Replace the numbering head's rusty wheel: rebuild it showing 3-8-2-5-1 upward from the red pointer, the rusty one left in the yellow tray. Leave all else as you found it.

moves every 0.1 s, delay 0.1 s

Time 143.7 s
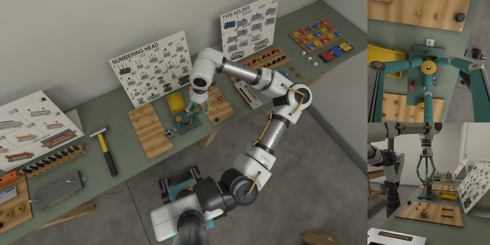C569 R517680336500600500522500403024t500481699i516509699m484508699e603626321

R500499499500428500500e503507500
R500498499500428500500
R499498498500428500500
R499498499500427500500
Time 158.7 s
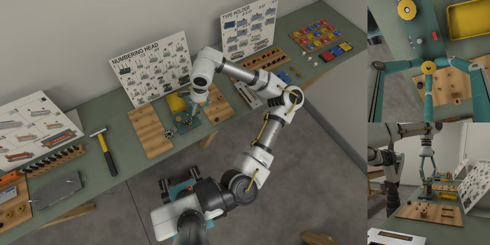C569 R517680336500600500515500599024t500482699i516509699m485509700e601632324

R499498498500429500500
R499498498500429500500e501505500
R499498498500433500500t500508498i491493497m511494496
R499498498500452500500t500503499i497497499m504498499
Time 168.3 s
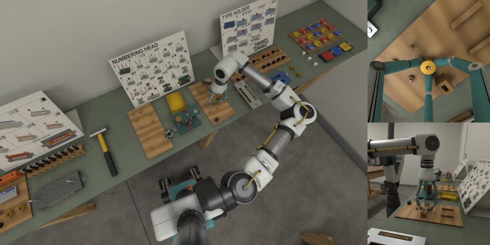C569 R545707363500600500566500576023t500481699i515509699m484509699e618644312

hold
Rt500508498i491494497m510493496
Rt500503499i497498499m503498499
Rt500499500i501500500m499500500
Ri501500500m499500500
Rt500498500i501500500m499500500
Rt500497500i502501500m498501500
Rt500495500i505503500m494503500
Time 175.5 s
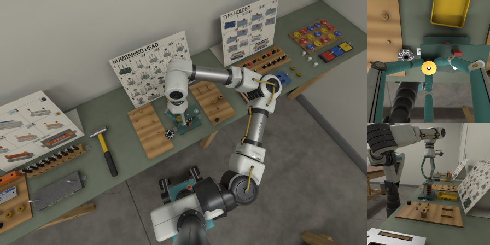C569 R495681323500600500598500520023t500483699i516509699m484509700e580630333

R500498498501429500500e504501499
R500498499500429500500
R500498499500429500500t500517495i480489492m521486491e504501499
R500498499500429500500e506498498
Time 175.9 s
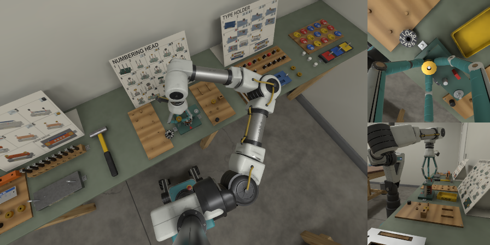C569 R495681323500600500561500579023t500483699i516509699m485509700e580630334

R500498499500429500500
R500498499500429500500e502504500
R500498499500429500500e502500499
R500498499500429500500e502496498
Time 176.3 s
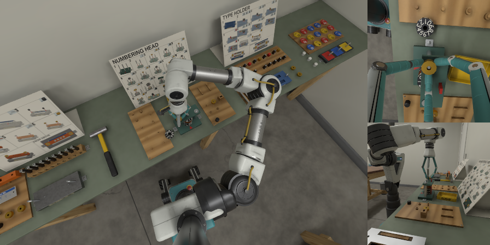C569 R495680323500600500485500599023t500483699i516509699m484509700e580630334

R500498499500429500500
R499498499500429500500
R499498499500440500500t500509498i490495497m511493496
R499498499500461500500t500499500i500499500m500500501
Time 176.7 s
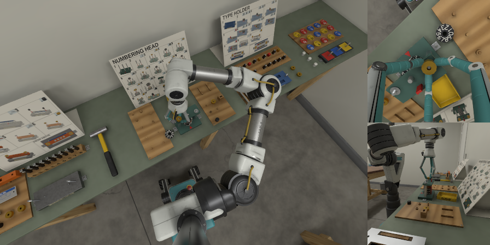C569 R495681324500600500418500557023t500483699i516509699m484509700e580630334

Ri501500500m499501500
R499499499500495500500t500499500i501501500m499501500
R499499499500512500500t500499499i501501499m499501499e504496498
R499499499500535500500t500498500i502501500m498501500
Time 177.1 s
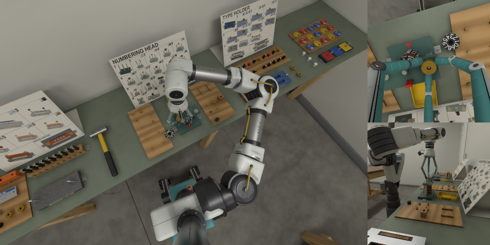C569 R495680324500600499404500527027t500480700i518510699m482510700e579632334

R499499499500555500500t500494500i505503500m496503500
R500499498500567500500e506492496
R500499498500571500500t500497500i502501501
R500499498500572500500e506489495
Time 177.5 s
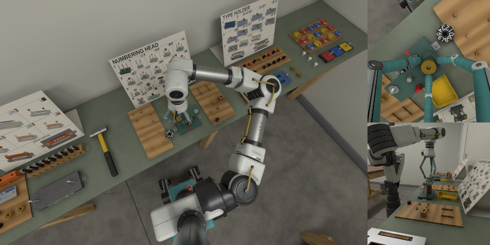C569 R495680323500600499428500570037t500475700i522513699m479512700e580629333

R499499498500572500500
R499499499500572500500
R499499499500572500500e505490496
R500499499500572500500
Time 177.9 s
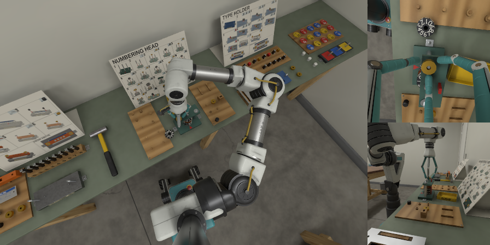C569 R495681324500600500513500599038t500474700i522513700m478513700e581625332

R499498499500572500500
R500498498500573500500e505488494
R499499498500573500500
R499499498500573500500
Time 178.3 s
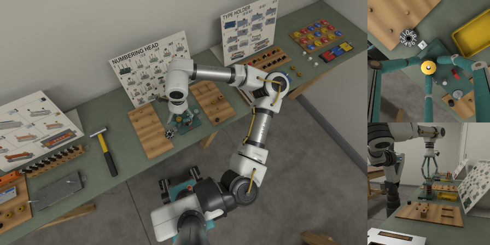C569 R495680323499600500582501558038t500474700i522513700m478513700e583620330

R499499498500572500500e505490495
R499499499500572500500
R500498499500572499500
R500499498500572499500e503487494
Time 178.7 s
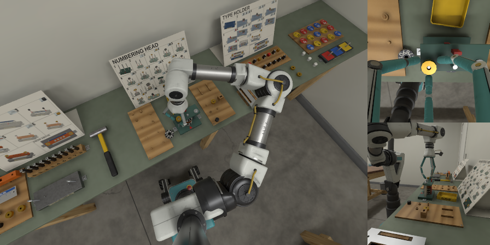C569 R495680324499600500599501489038t500474700i522513700m478513700e583617329

R499499499500572500500
R499499499500572500500
R499499498500572500500e503487493
R499499498500572500500
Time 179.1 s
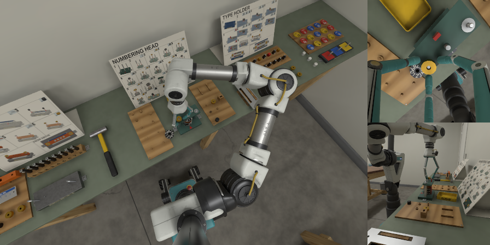C569 R495680324500600500559500419038t500474700i522513700m478513700e583613328

R499499498500572499500
R499498498500573499500
R500499499500573499500e502485492
R499499499500572500500
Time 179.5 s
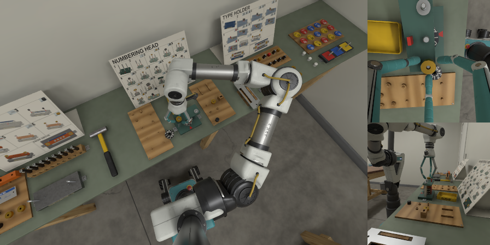C569 R495680323501600500471500404038t500474700i522513700m478513700e583607325

R500499499500572500500
R499499499501572500500
R500499499500560500500t500506500i494497500m505497500
R499499498500539500500
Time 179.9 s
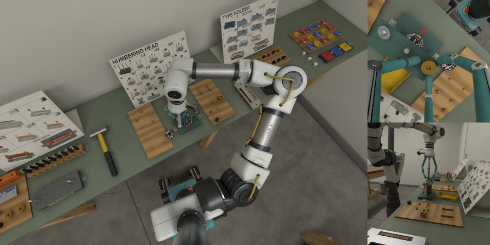C569 R495680324500600500415500448038t500474700i522513700m478513700e583603323

Rt500506500i494497500m505497500
R500499499t500506500i494496500m505497500
Rt500501499i498498499m502499499
Rt500507497i490494496m509494496
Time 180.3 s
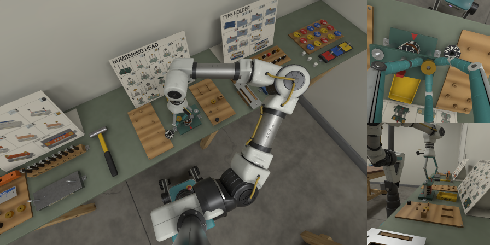C569 R495680323500600499402500479026t500481700i516510701m483510700e583601322

Rt500513495i482490492m517489493
Rt500517494i477487490m522486491
R499498499500497500500t500515495i479487491m520487492
R499498499500478500500t500514496i481488492m518488493e502503501
R499498499500455500500t500513496i483489493m516488493
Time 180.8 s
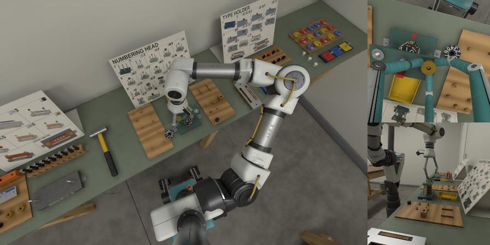C569 R495680323500600499403500477023t500482699i515510700m485510699e583602322

R499498499501438500500t500512497m516490494
R499498499501430500500i484489494m515490494
R499498499500428500500t500511497i485489494e501516508
R499498499500428500500m515491495
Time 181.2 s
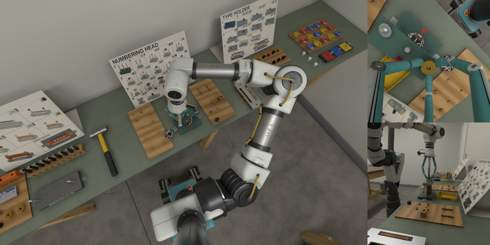C569 R495680323500600500438500421023t500482699i515510700m484509699e583606324

R499498499500428500500
R499498499500428500500i486489494m514491495
R499498499500427500500e502515506
R499498498500427500500
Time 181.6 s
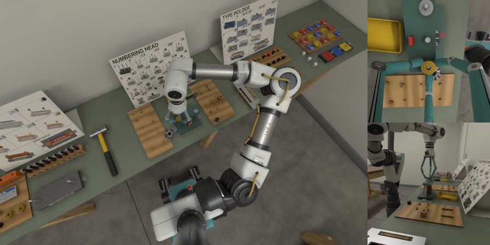C569 R495680324500600500516500401023t500482699i515510700m484510700e583611327

R499498498500427500500
R499498498500428500500e502516506
R499498498500428501500
R499498498500428501500e503512503
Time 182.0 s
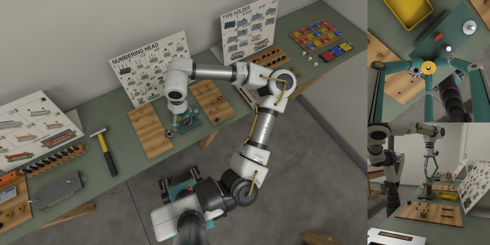C569 R495680323500600500584500445023t500482699i515509700m484509700e583616328

R499498498500427500500
R499498498501427500500
R499498498500427500500
R499499498500428500500e502515505
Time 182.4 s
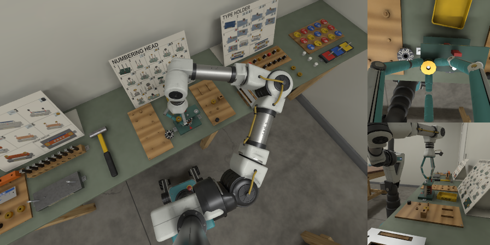C569 R495680323500600500599500515023t500482699i515509700m484509700e582618329

R499498498500428500500
R499498498500428500500e501512503
R500498498500427500500
R500498498500427500500
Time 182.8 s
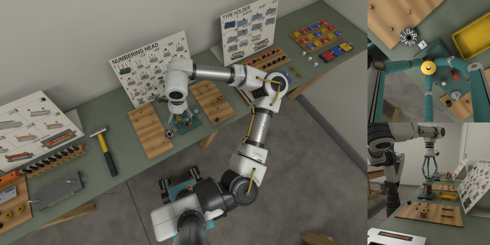C569 R495680323500600500556500583023t500482699i515509700m484510700e582623331

R500498498500427500500e501513503
R500498498500427500500
R500499498500428500500e500510502
R500498498500428500500
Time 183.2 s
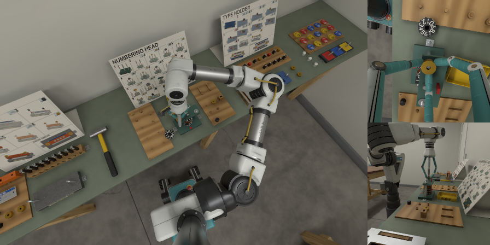C569 R495680323500600500477500597023t500482699i515509700m484510700e581627332

R500498498500428500500
R500498499500431500500t500508498i490491496m511493496e498512503
R500499499500450500500t500502499i497497499m504498499
R500498499500471500500t500499500i501500500m499500500
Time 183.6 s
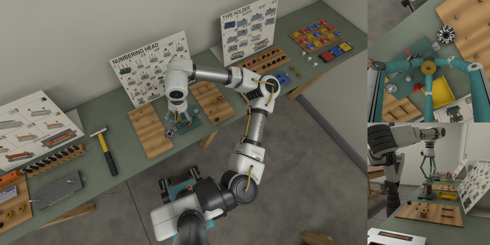C569 R495680323500600499409500542024t500482699i515509700m484510700e580631334

R500498499500489500500t500499500i501501500m499500500
R499499499501501500500t500498500i501500500m499501500
R499499498501524500500t500498500i502500500m498501500
R499499498500546499500t500495500i505502500m495503500e504492497
